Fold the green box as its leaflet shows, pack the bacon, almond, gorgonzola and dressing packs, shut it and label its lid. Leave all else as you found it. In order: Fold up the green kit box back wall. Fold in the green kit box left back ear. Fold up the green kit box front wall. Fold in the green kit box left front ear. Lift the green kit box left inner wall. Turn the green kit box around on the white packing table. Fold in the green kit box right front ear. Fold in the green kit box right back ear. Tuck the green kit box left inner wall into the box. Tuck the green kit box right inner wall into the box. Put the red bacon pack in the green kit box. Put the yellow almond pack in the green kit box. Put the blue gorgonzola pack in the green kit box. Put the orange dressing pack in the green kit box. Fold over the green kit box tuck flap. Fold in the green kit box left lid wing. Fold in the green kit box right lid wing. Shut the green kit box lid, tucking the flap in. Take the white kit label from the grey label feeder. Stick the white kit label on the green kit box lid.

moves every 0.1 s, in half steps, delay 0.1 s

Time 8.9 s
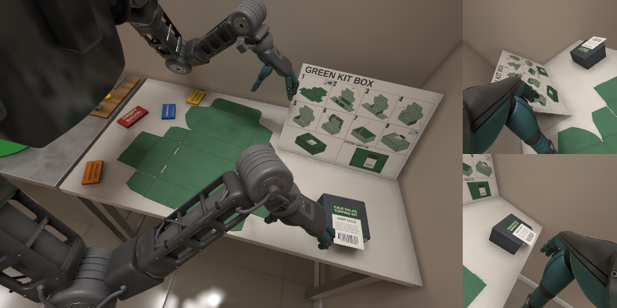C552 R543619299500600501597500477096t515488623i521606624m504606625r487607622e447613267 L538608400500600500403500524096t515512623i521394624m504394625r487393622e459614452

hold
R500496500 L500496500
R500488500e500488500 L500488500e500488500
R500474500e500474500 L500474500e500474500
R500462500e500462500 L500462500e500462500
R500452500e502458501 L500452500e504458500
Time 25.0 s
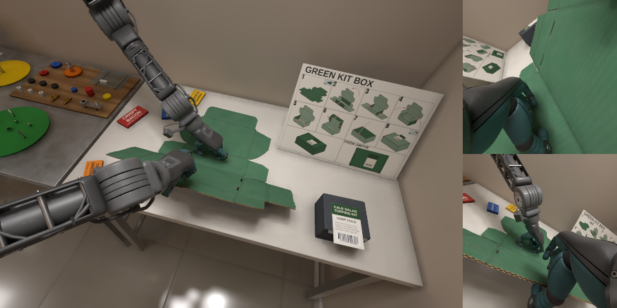C552 R475623333507599513545485588031t516515607i516578608m506543574r490540566e387565255 L490661372500600500404500527030t516484607i516422608m506457574r490460566e411581444

R524442590
R527456594 Lt503500501
R515482555
R495510484
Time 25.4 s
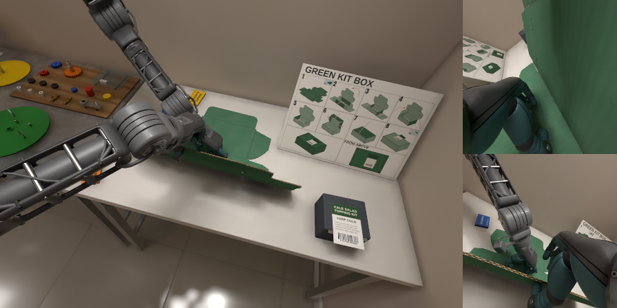C552 R480611352507599513545485588031t516515607i516578608m506543574r490540566e397567264 L490661372500600500404500527030t516484607i516422608m506457574r490460566e411581444

R478536424
R471550401t500501500
R476556410
R478558422 Lt501500500
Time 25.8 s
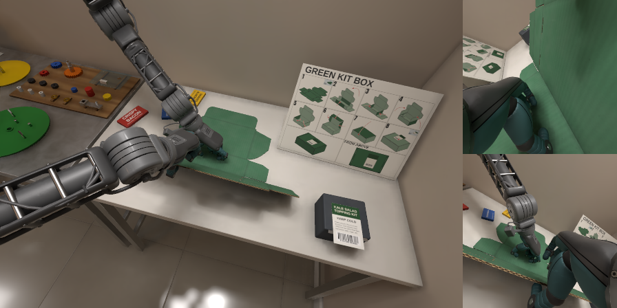C552 R476619338507599513545485588031t516515607i516578608m506543574r490540566e392566259 L490661372500600499404500527030t517484607i516422608m506457574r490460566e411581444

R480544432
R483518436
R507490459491502504500 Lt501501501
R551464501479502512500
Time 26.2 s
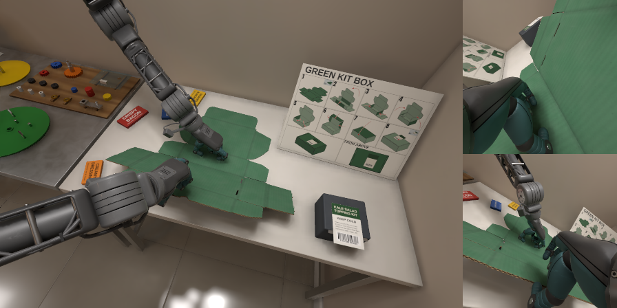C552 R472626324506599513545486588030t516516607i516578608m506543574r490540566e385564252 L490661372500600499404500527030t516484607i516421608m506457574r490460566e411581444

R581482531468500515500
R587534532464500518500
R566582520467500517500
R548594511476500513500 Lt501501500
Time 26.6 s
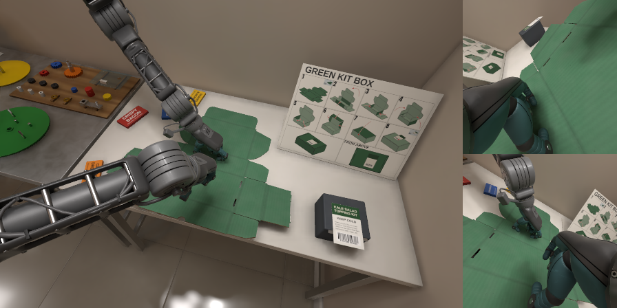C552 R487628328495599491546510588030t516516607i516578608m506543574r490540566e402563262 L490661372500600499404500527030t516485607i516422608m506457574r490460566e411581444

R529592505483500507500
R511588501 Lt500501500
R503582499 L490490506500496500500
R497580496 L480442517500492500500
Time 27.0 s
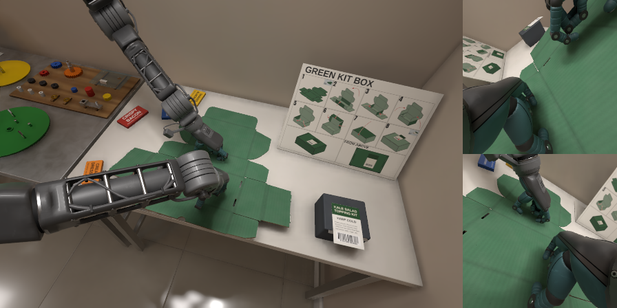C552 R492647329490598481545521587030t516516607i516578608m506543574r490540566e413564277 L490661372500600500404500527030t516485607i516422608m506457574r490460566e411581444

R497566501 L472410533499478502500
R499548502 L462420557500460504500t499499500i500500499e449494539
R501528498 L456444570498446508500
R499512497 L454458575498440508500
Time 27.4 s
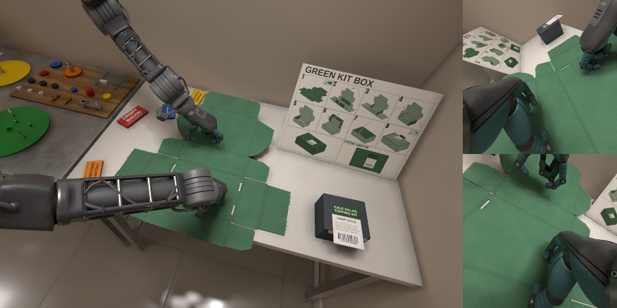C552 R492659329490598482545521587030t516516607i516578607m506543574r490540566e414566286 L484646381498600499400498507031t516485607i516421608m506457574r490460566e404580451

R497508496 L457464577498440508500
R496508496i499503502 L455466576498440508500
L455466576498440508500
Ri499504502 L455468576500440509500e448496501
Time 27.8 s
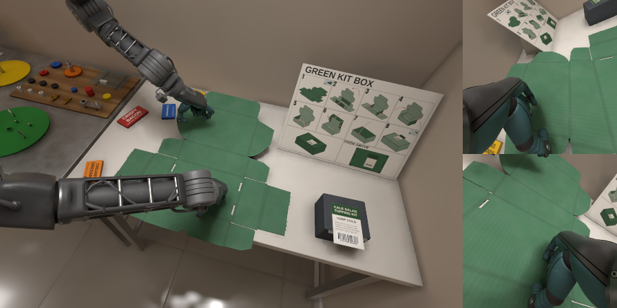C552 R492659329491598483545520587029t516516607i516576606m506543574r490540566e414566287 L475638396493600495406492466030t515484607i516421607m506457574r490460566e390580454

L459476578497440510500e454496497
Ri499504503 L465488579497440510500e459498493
Ri499505503 L476512580494442513500
L488538581489442513500
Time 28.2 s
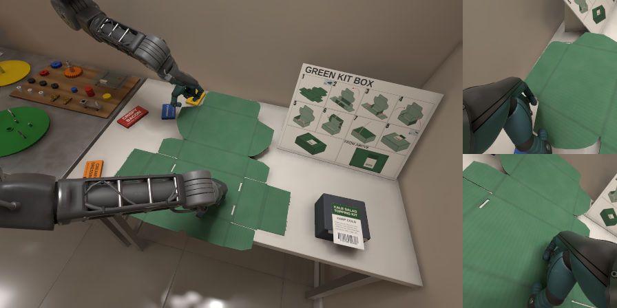C552 R492659329491598483545519587029t516516607i516576606m506543574r490540566e414566286 L467634412490599489430485431030t515484607i516421607m506457574r490460566e380579453

Ri498506503 L496542565491454509500
L497524532496478504500
L501506507
Ri498506503
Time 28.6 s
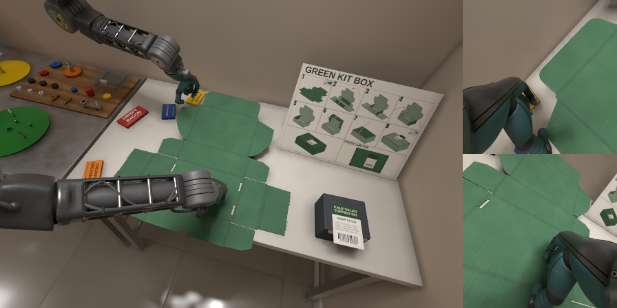C552 R492659329491598483545519587029t516516607i516577607m506543574r490540566e414566286 L466640422489597480450477416030t515484607i516421607m506457574r490460566e377580450

Ri498507503 L500500500
L499514488
L498536468
Ri498508504 L497544456500498500500
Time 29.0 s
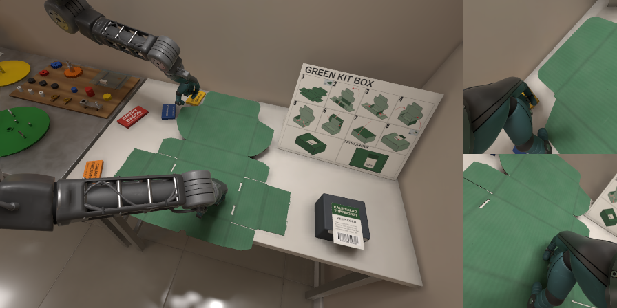C552 R492659329491598483545519587029t516516607i516577607m506543574r490540566e414566286 L466642421489597481450477416030t515484607i516421607m506457574r490460566e377580450

L496532462
L497514470
Ri498508503 L497504470
Ri498509503 L496492473
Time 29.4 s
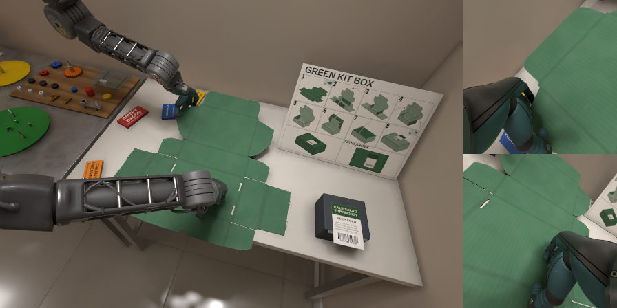C552 R492659329491598483545519587029t516516607i516577608m506543574r490540566e414566286 L465648413489597481451478416030t515484607i516421607m506457574r490460566e378582444

L497476483500502500500e501500503
Ri498509503 L496460485498504499500
L495446479497504496500i500502500
Ri498510503 L490438470495504493500
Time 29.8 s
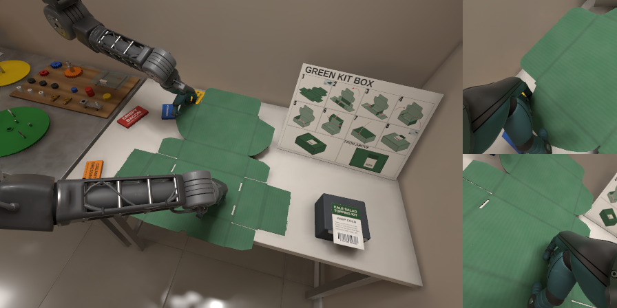C552 R493659329491598483545519587030t516516607i516578607m506543574r490540566e414566286 L465642409489597480450478417031t515484607i516420608m506457574r490460566e378582443

L487432464494504490500i500503500
L484432456491502487500e487494509
L484436452488500483500e487494513
L486454462489502486500
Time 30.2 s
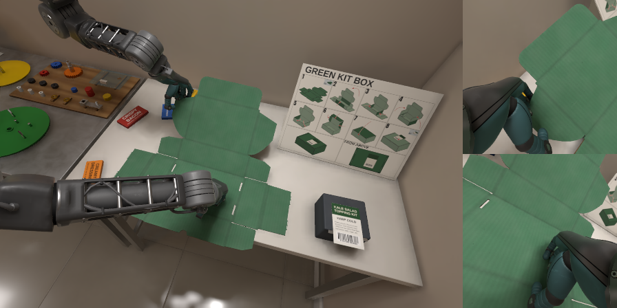C552 R493658329491598483545519587030t516516607i516579607m506543574r490540566e414566286 L463628400497597475446478419030t515484607i516421608m506457574r490460566e375581443

L491478478i500503499
L498494495499500497500
Lm500499501
Li500502499
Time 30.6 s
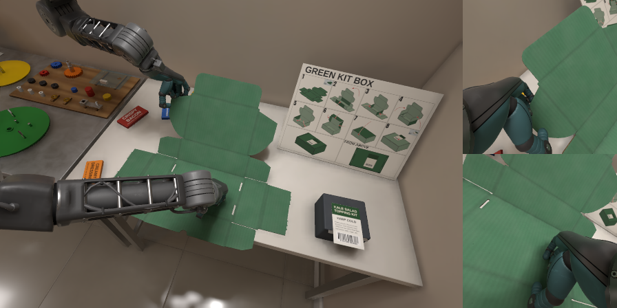C552 R493658329491598483545519587030t516516607i516579607m506543574r490540566e414566286 L461624396502596472445478420030t515484607i516422608m506457574r490460566e373581444

L494488486497506496500
L483464458493514492500
L471448428492526489500
L465446404496536494500i500501499e512506490
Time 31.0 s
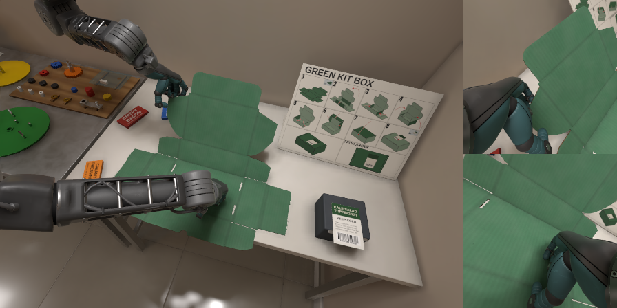C552 R493658329491598483545519587030t516516607i516579607m506543574r490540566e414566286 L459619391504595469439477424030t515484607i516422608m506456575r490460566e372580444

L463466399499546502500m500501500e530510486
L467500405503552508500e537512485
L474532427504552511500e536508496
L484548452504548509500
